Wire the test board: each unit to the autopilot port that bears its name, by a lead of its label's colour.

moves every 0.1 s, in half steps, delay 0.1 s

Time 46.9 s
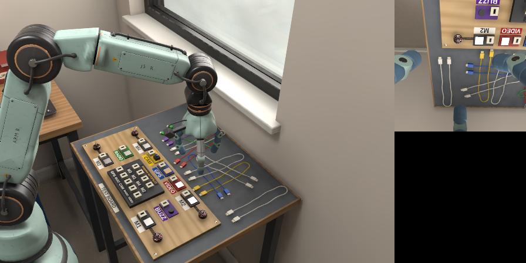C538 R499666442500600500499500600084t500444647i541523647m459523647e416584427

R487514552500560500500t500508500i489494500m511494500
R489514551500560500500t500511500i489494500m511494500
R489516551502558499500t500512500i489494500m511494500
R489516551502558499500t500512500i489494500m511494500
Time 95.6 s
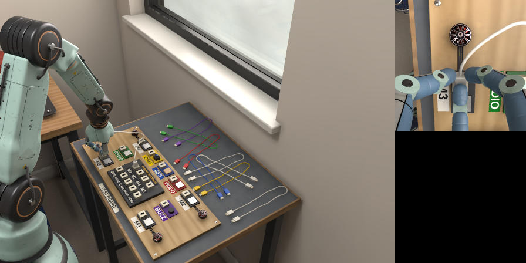C538 R410721511484596523599514507012t500486646i514507647m490506646e404589451

R505504492
R505502492497498497500
R504498494495496493500i493495496m503499498
R502498495495496491500
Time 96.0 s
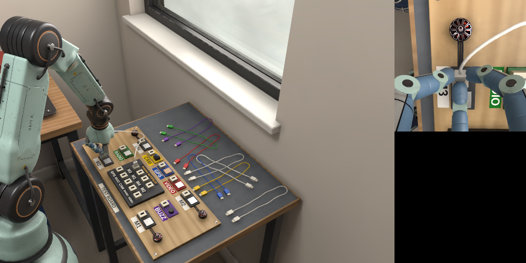C538 R411721509485596522599514507009t500485647i514507647m493503644e404588450

R502498495494496489500
R502498495494494489500
R502498495495494491500
R502498495495496491500
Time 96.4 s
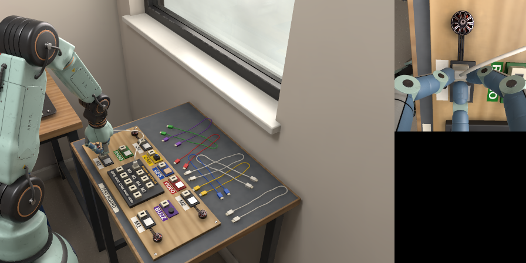C538 R412720508492598517599506511008t500486647i513507646m495503643e402588449

R503498497495496491500
Ri495495497m500500501
R500500500499500498500
hold
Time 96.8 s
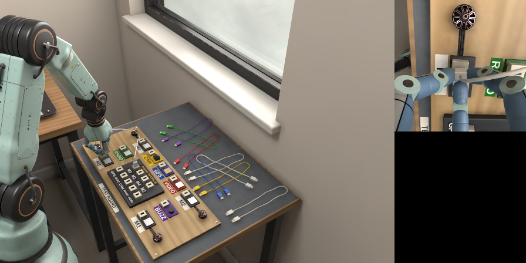C538 R412720508496599514599502513008t500486647i513508646m495503643e401587449

hold
R501500497t500507496i493493496m502499499
R501500497498504501500t500511494i488489493m507496495
R502500499498506501500t500514493i484487490m510494493
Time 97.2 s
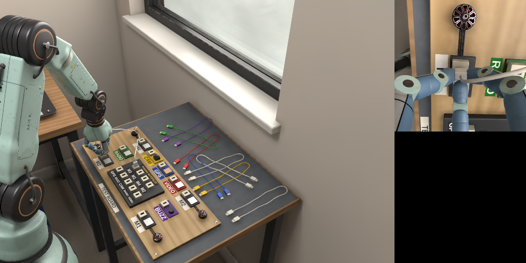C538 R412720507496599514599502513008t500486647i513508646m495503644e401587449

R502502499498506501500t500514493
R501504497499502503500i485486489m506497496
R501508497500496500500m505497497
R499510498506494487500
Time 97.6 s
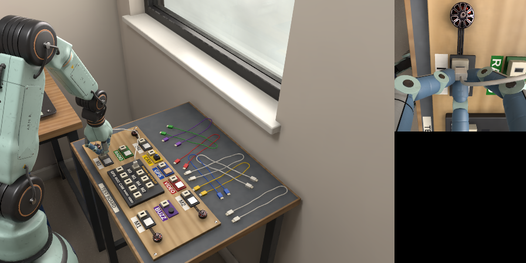C538 R412720507495599514599503510003t500487646i512508646m499501641e401588450

R495510498511494479500i483489489m506496496
R494510500510494486500
R498510501503494497500
R507510502493496509500
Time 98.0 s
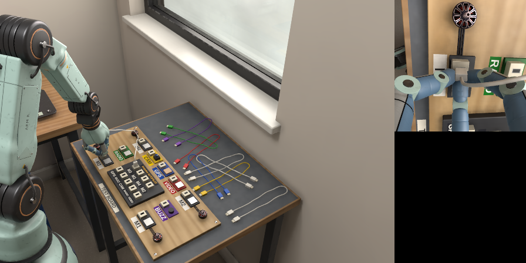C538 R412721507504598520599493514003t500487646i511509646m499500641e399587448

R508510505484496521500
R507512506482496526500
R507512506482496526500
R503512503489498517500
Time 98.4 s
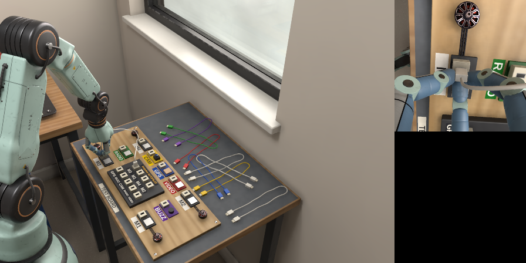C538 R413721507492599511598506517002t500487646i510509645m499500640e403589452

R501512502498500505500
R497512499507500489500
R495510498513500478500
R496510500511500479500
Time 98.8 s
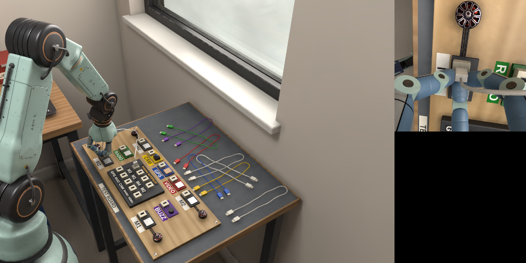C538 R413722507487599509598511518002t500487646i509509645m499500640e404590453

R497510499506500487500
R501510502497500503500
R503512503489500517500
hold
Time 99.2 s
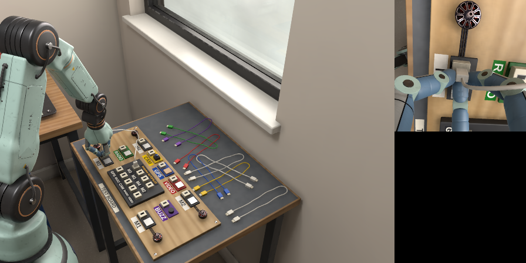C538 R413722507495599513598503518002t500487646i509510645m499500640e402589452

R499510503500500500500
hold
hold
R501508502i486488491m506497496
